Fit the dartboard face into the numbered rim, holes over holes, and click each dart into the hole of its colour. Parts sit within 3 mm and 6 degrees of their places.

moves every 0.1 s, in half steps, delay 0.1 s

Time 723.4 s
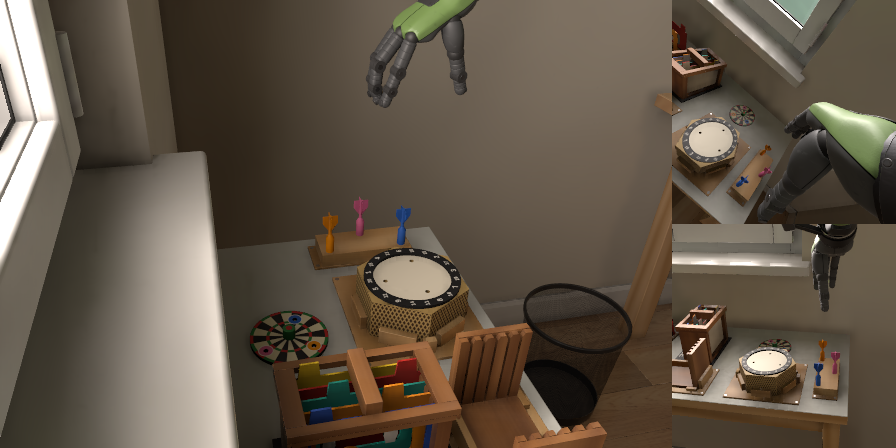C532 R530569447500600500408500461096t515488623i521606624m504606625r487607622e591464480

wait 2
Ri501500500r500489501
Ri502500500m501500500r500458494
Ri502500500m502500500r502437467
Rm502500500r503450448
Rr502479458
Rr501497480
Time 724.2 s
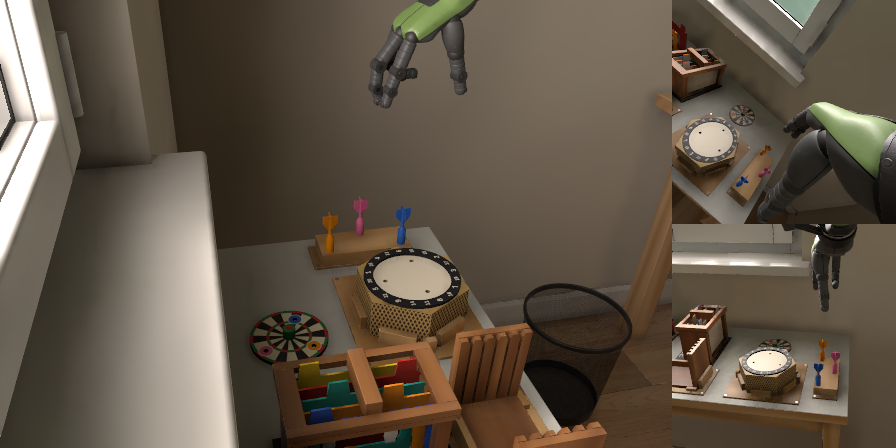C532 R530569447500600500408500461096t515488623i523605624m506606625r490540580e591464480

Rr500499493
Rt500501500i500498501m500499500r500500495
R500500498498506502500t500509501i500488501m500491500
R500504498499514506500t500511501i500486501m500488500
R501508496499520513500t500514501i501489500m500488500
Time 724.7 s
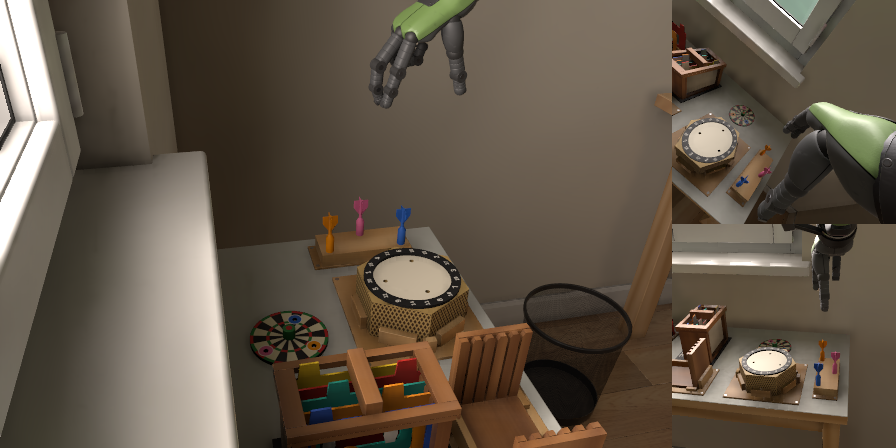C532 R529570447499600500407499462096t515491624i523601626m506604625r490540567e591464480

R500512490496520517500t500512500i501490500m500488500
R496520480494520522500t500512500i500489500m500488500
R486532472497522525500t500513500i500489500m500488500
R475544458499526523500t500512500i500489500m500488500
R460554447499528516500t500510500i500489500m500488500
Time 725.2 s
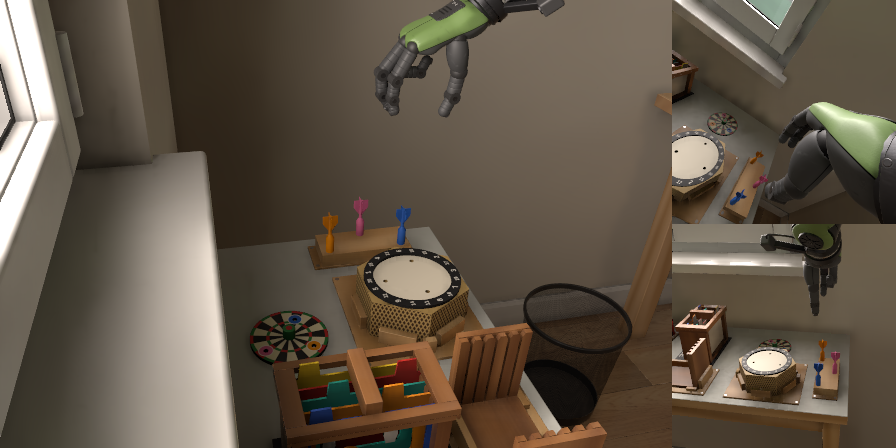C532 R527575443481598498403481483052t515513624i524580626m506581625r490540566e614496477

R445558436502526508500t500508500i500494500m500495500
R436558430502522502500t500502500i500496500m500495500
R430554429501518496500t500503500
R428548432498514492500t500503499i500497499m500497499r500500499
R428542432497510488500t501512497i499494498m500494498r500500497
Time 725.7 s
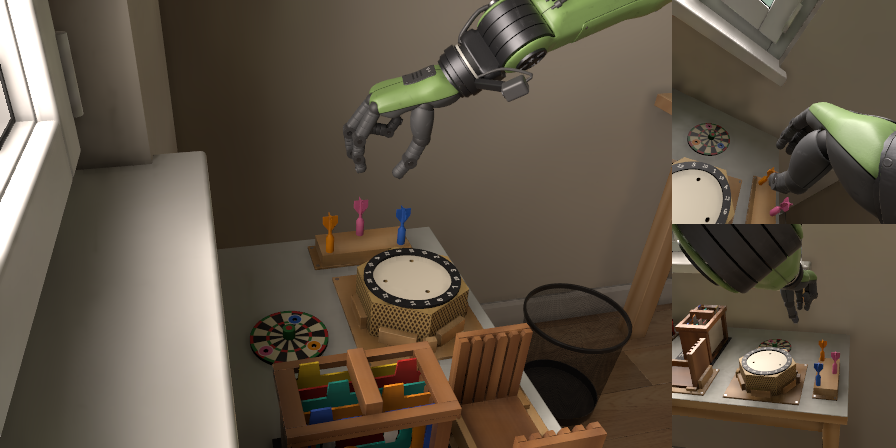C532 R512590426478598503402478503033t515522624i524570626m506571625r490540566e611528445

R430538431499508486500t500501500i500501500m501500500r500501500
R430534431497506484500m500501501r500500501
R430530433497506484500m500503501
R440526439497504484500i500501500
R453520451497502486500t500499500
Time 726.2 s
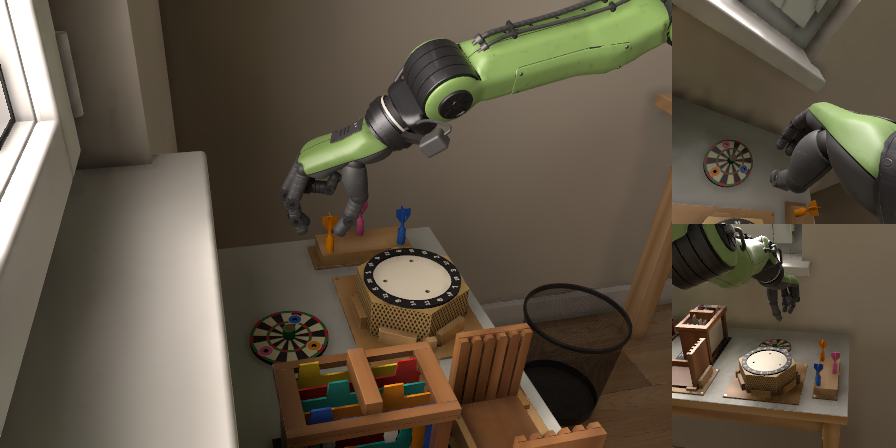C532 R494600407492600502401492510031t515524624i524570625m506570625r490540566e588531419

R467516462498500490500
R478510472496500493500
R486506483
hold
hold
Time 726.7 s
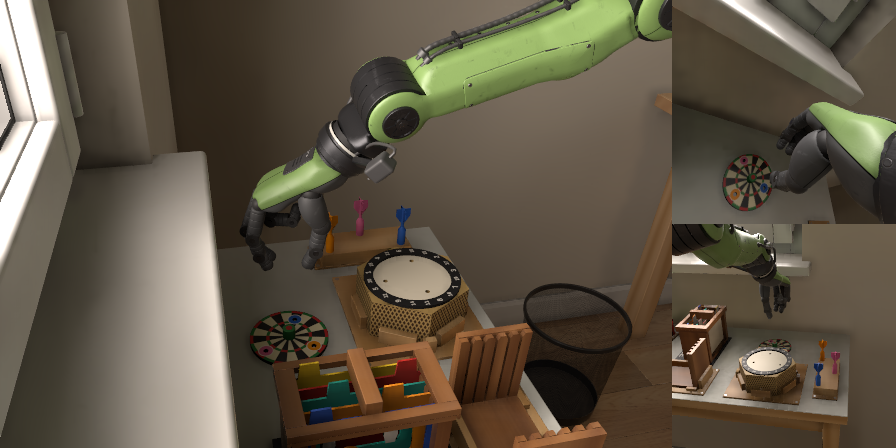C532 R487603399500600500401500510032t515524624i524570625m506571625r490540566e578527410

hold
hold
hold
R500504500
R500516500e498516498
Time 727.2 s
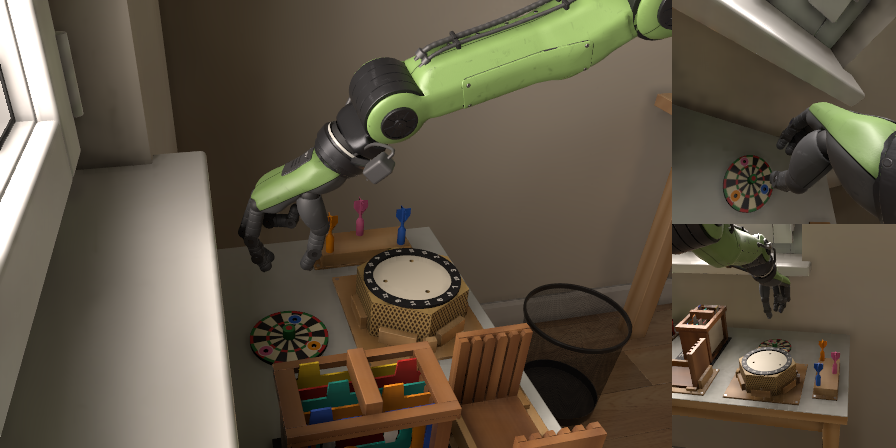C532 R487604399500600500401500510032t515524624i524570625m506571625r490540566e578526410

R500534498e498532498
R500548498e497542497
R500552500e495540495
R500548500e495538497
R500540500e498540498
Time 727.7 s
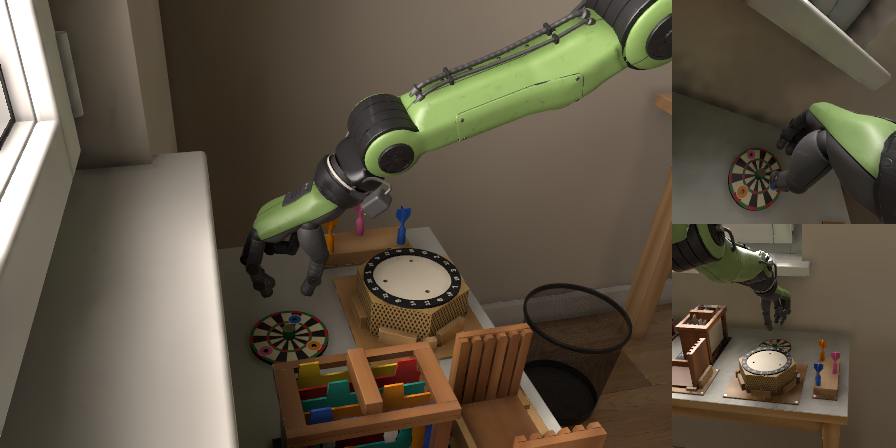C532 R487615399500600500401500510032t515524624i524570625m506571625r490540566e577534409

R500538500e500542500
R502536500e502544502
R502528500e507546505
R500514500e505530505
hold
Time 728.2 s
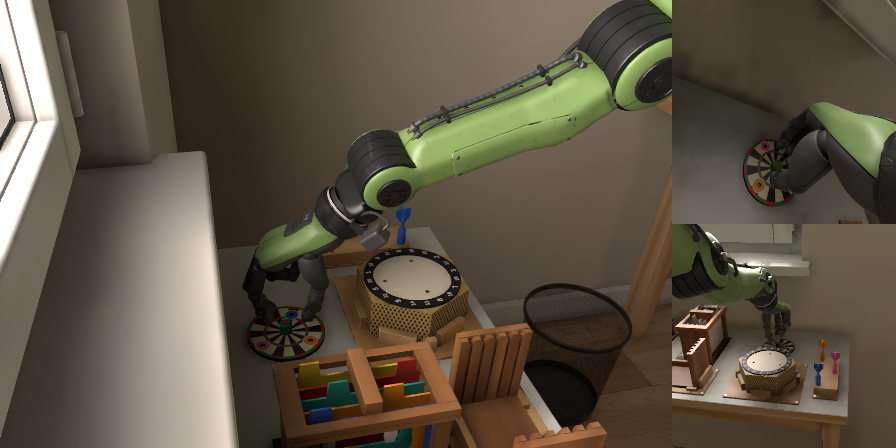C532 R487624399500600500401500510032t515524624i524570625m506571625r490540566e578545409

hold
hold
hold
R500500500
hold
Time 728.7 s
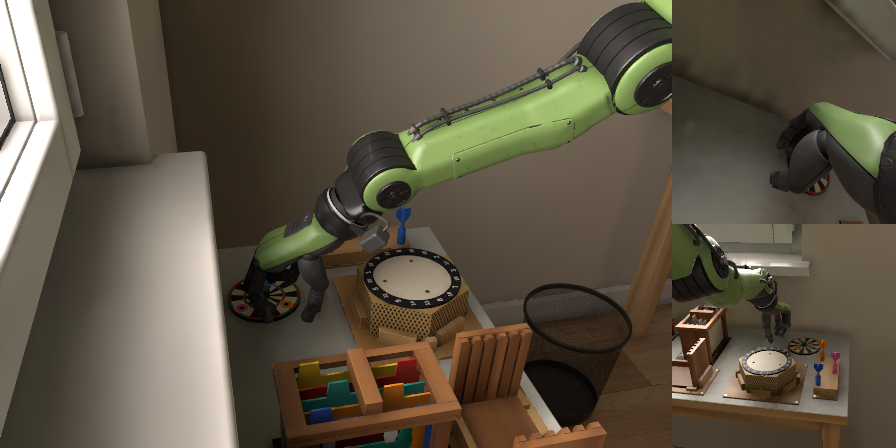C532 R487623399500600500401500510032t515524624i524570625m506571625r490540566e578546410

hold
R500488500
R500474500500502500500
R500454500500506500500
R502440500500506498500
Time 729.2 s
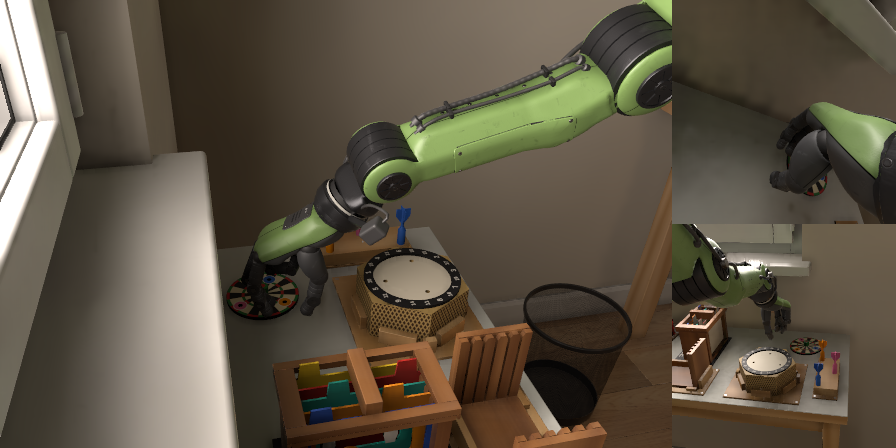C532 R487618399500600500401500512032t515524624i524570625m506571625r490540566e580547412

R502426500500508500500
R502424500500508500500
R500428498500508500500
R500440498500506498500
R500456498500506498500
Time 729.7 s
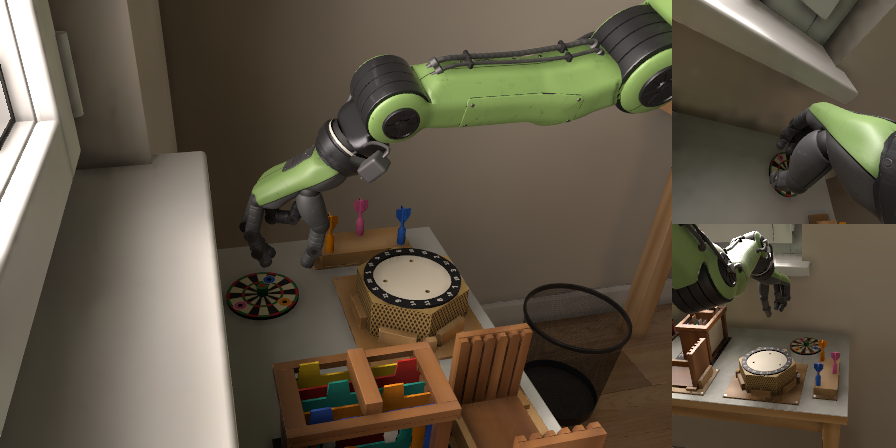C532 R487599399500600500402500519032t515524624i524570625m506571625r490540566e583548416

R500466500500504500500
R500480500
hold
hold
hold
B503500497
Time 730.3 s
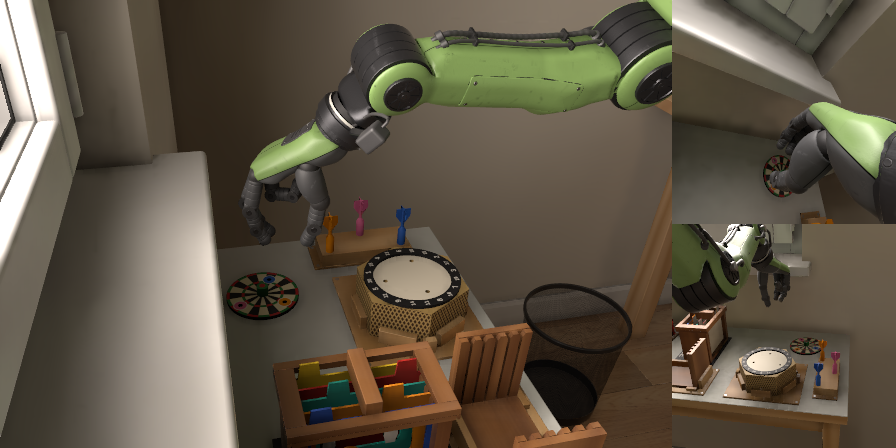C532 R487595399500600500402500521032t515524624i524570625m506571625r490540566e582548417

B514500487
B528499473
R494504501 B537499464
B535499467
B522500480
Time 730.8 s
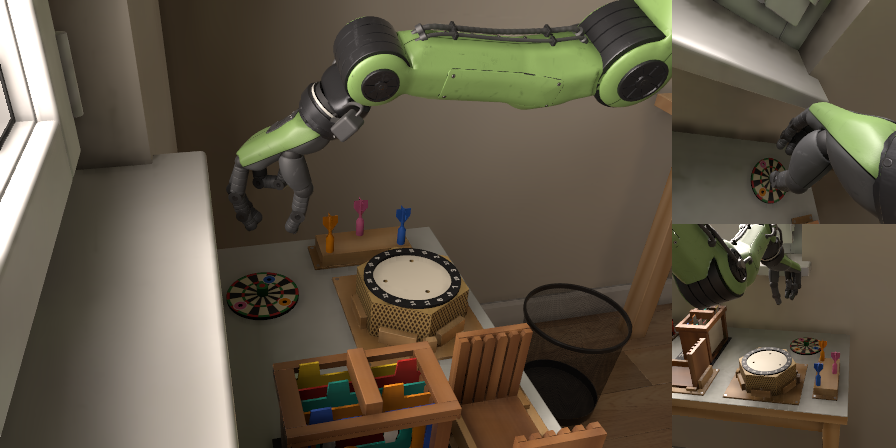C532 R481594407499600500404499527032t515524624i524570625m506571625r490540566e576548418

R506496499
hold
hold
hold
hold
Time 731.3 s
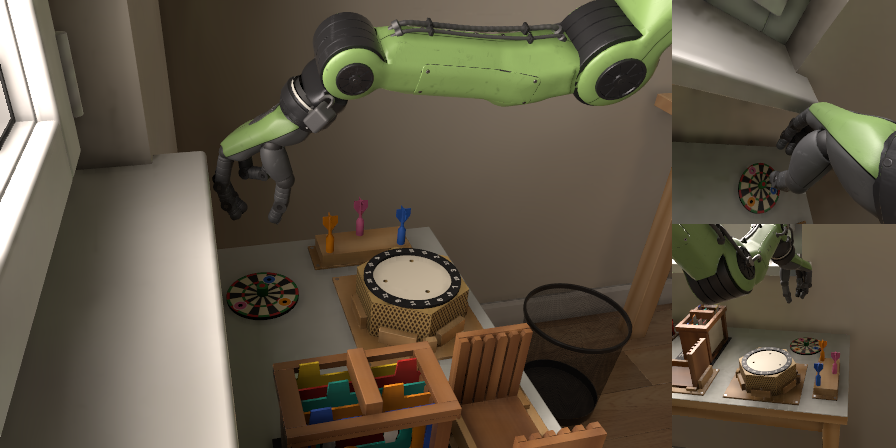C532 R478594411499600500405499531032t515524624i524570625m506571625r490540566e573548419

hold
hold
R504496501
R503490505500504500500
R504488511500506500500
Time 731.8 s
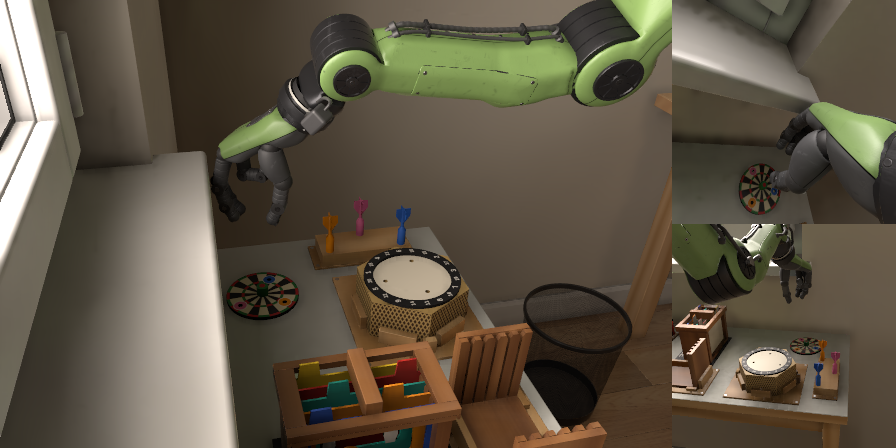C532 R477595411500600500405500531032t515524624i524570625m506571625r490540566e573548419

R507494515500506500500
R510506518500506500500
R510526516
R506550511500498500500
R504574507500494500500
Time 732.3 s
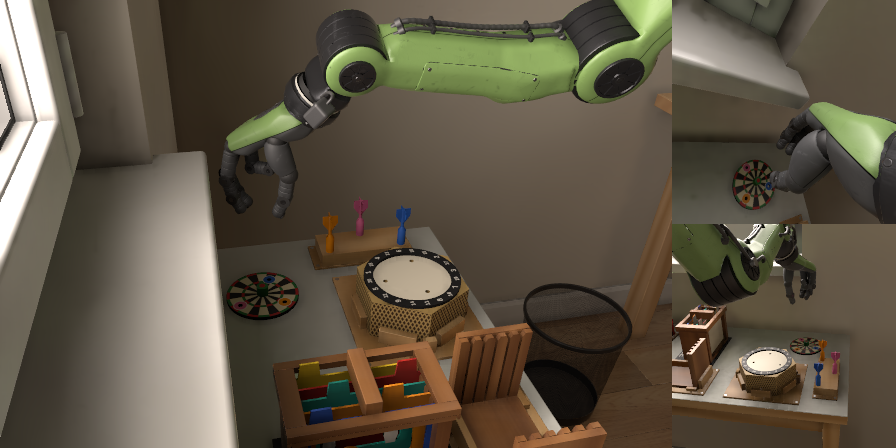C532 R479597415500600500406500535032t515524624i524570625m506571625r490540566e575548421

R503586505500490500500
R503588503500490500500
R502582502500490500500
R500570502500492502500
R500556500500494502500
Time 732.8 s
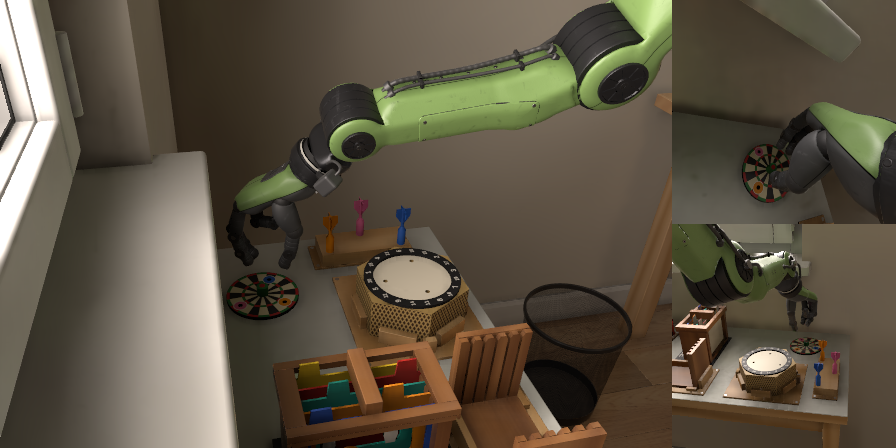C532 R480617416500600500404500528032t515524624i524570625m506571625r490540566e574548418

R500544500500494500500
R500532500
R500524502500498500500
R502518502500498500500
R504514501
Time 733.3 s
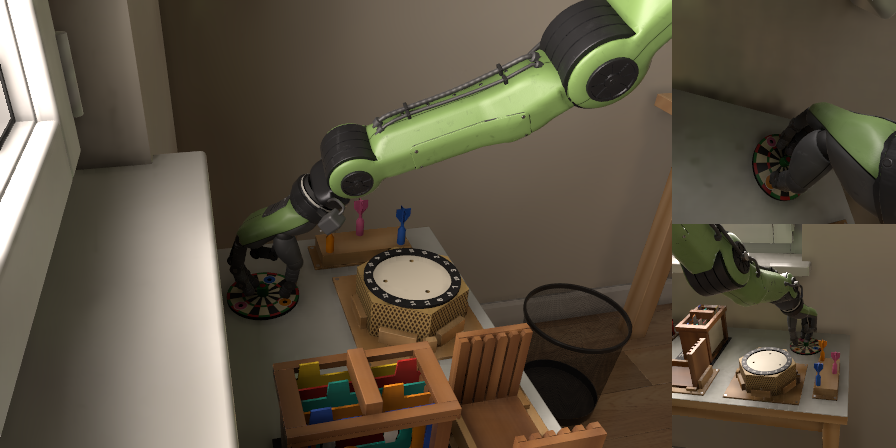C532 R479628416499600500403499524032t515524624i524570625m506570625r490540566e569546414

hold
hold
R500498498
hold
hold
R498488500500502500500
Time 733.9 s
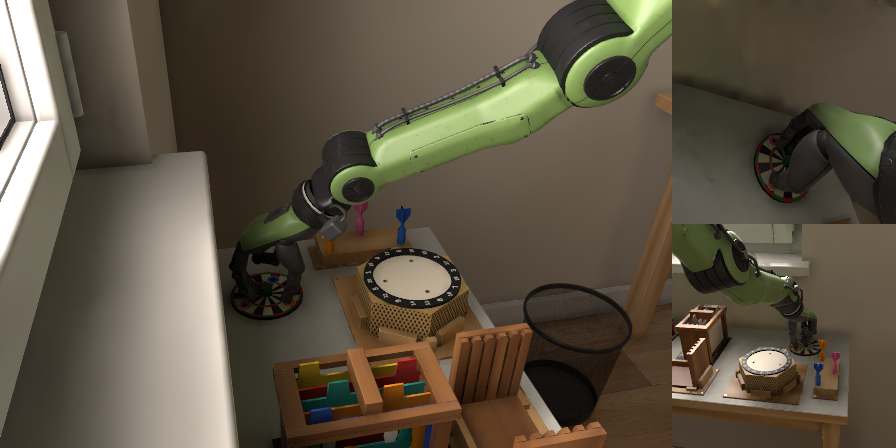C532 R480629416500600500403500523032t515524624i524570625m506571625r490540566e568546414

R498478502
R500474508500504500500
R498478511500506500500
R495490513500506500500
R495504515
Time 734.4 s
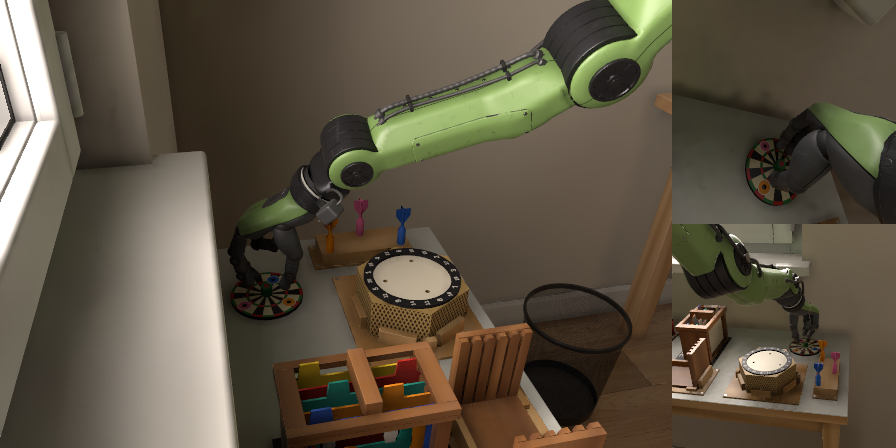C532 R479624417499600500404499527032t515524624i524570625m506571625r490540566e570547416

R494514511
R497520505
R500520500500498500500
R502516500
R502510500
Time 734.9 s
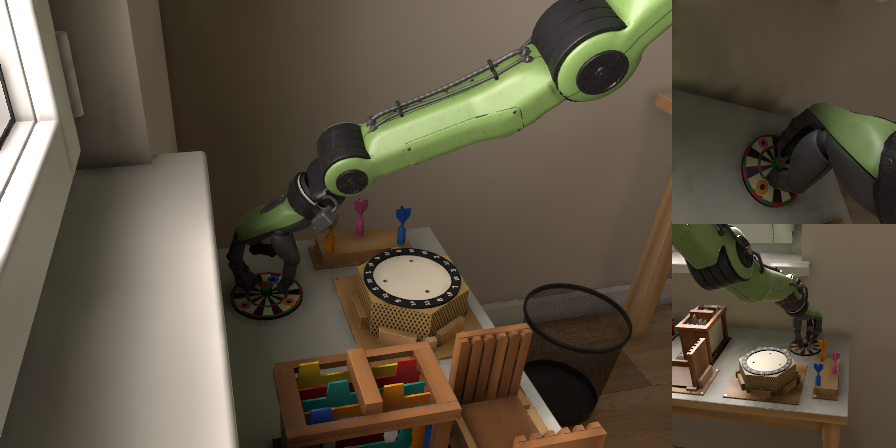C532 R478629419500600500404500527032t515524624i524570625m506571625r490540566e566544414

hold
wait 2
Rt500504500i500496500m500495500
hold
Rt500504500i500495500m500495500
Rt500504500i500495500m500495500
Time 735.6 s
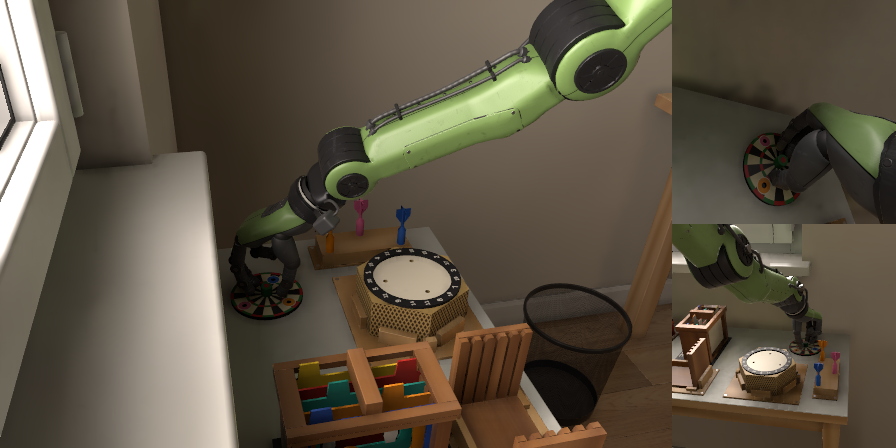C532 R478629419500600500404500526026t515526624i524567625m506567625r490540566e566544414

Ri500495500m500495500
Rt500503500i500495500m500495500
Rt500503500i500495500m500495500
Rt500504500i500495500m500495500
Rt500504500i500495500m500495500
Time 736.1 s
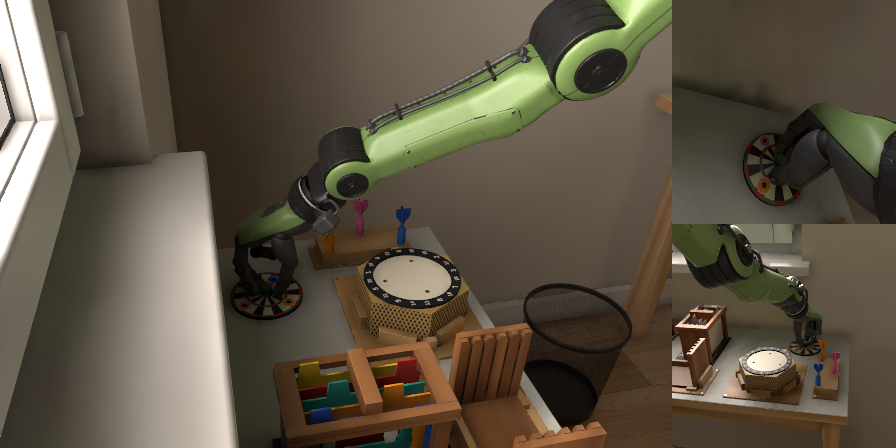C532 R478629419500600500404500527012t515532624i524559625m506559625r490540566e566544414

Rt500499500i500495500m500499500
R500500500t500502499i500499499m500499499
Rt500508498i499498499m500497498r500500499
Rt501514496i499497498m500494497r500500497
Rt501511497m500495498
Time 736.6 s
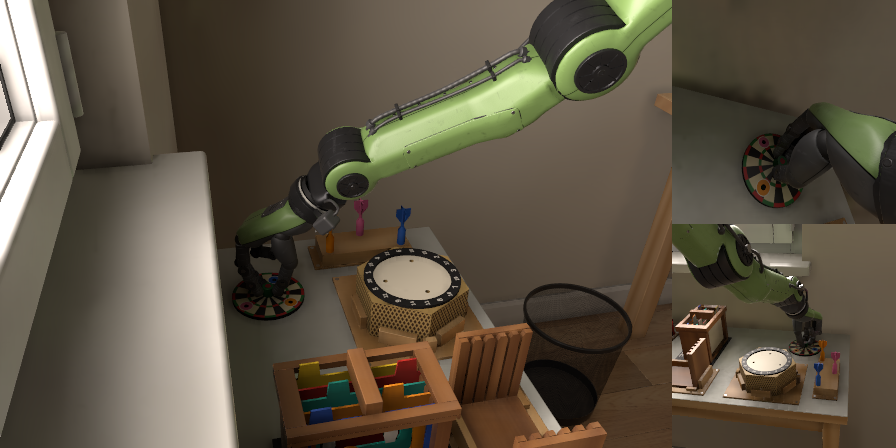C532 R478629419500600500404500527009t515532624i524556625m506557625r490540566e566544414

R500492500i499495498r500500497
R500478500m499494498r500500497
R502462500500504500500
R508444498500506500500r500500497
R518436496500508500500
